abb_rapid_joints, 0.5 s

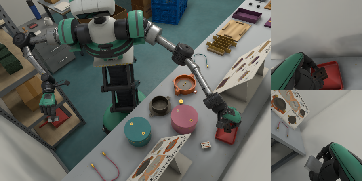R joints 68 93 -83 134 -2 -32 71, 492 -281 991, 59 -8 -80, 76 38 53, 19, tips 17 23 124, 15 70 125, 6 45 63, -10 43 56, -22 42 51. L joints 64 53 -44 52 28 -83 74, 562 620 923, 0 -1 -100, -13 -99 1, 14, tips 15 -27 124, 16 -66 126, 7 -45 63, -10 -43 56, -22 -42 51. Torso joints 272. Base. Camera 977 283 1778, -62 -11 -77, -1 99 -13
T_ROB_R: MoveAbsJ [68.3,93.1,-82.7,134.5,-1.7,-31.9,70.8], vmax, fine, tool0;
T_ROB_R: g_MoveTo 19.4;
T_ROB_R: Set_thumb [16.7,22.9,124.3];
T_ROB_R: Set_index [14.9,70.1,125.1];
T_ROB_R: Set_middle [6.3,44.6,63.1];
T_ROB_R: Set_ring [-10.3,43.0,55.7];
T_ROB_R: Set_little [-21.9,41.7,50.9];
T_ROB_L: MoveAbsJ [64.5,52.7,-43.7,51.7,28.2,-83.4,74.2], vmax, fine, tool0;
T_ROB_L: g_MoveTo 13.9;
T_ROB_L: Set_thumb [15.3,-26.9,123.9];
T_ROB_L: Set_index [16.0,-66.4,125.7];
T_ROB_L: Set_middle [6.8,-45.2,62.6];
T_ROB_L: Set_ring [-9.8,-42.8,56.0];
T_ROB_L: Set_little [-22.1,-42.0,51.0];
Set_torso [271.7];
Set_base [0.0,0.0,0.0];

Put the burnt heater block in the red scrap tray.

T_ROB_R: g_MoveTo 4.1;
T_ROB_R: Set_thumb [16.6,42.9,119.3];
T_ROB_R: Set_index [17.6,50.8,120.0];
T_ROB_R: Set_middle [6.3,44.6,63.7];
T_ROB_R: Set_ring [-10.5,43.3,55.4];
T_ROB_R: Set_little [-21.5,41.7,51.1];
T_ROB_L: MoveAbsJ [62.4,52.3,-43.6,50.1,27.8,-80.5,74.9], vmax, fine, tool0;
T_ROB_L: g_MoveTo 0.3;
T_ROB_L: Set_thumb [17.0,-42.2,119.5];
T_ROB_L: Set_index [17.9,-50.7,121.3];
T_ROB_L: Set_middle [6.8,-45.2,62.5];
T_ROB_L: Set_ring [-9.9,-42.2,55.9];
T_ROB_L: Set_little [-21.4,-41.2,51.6];
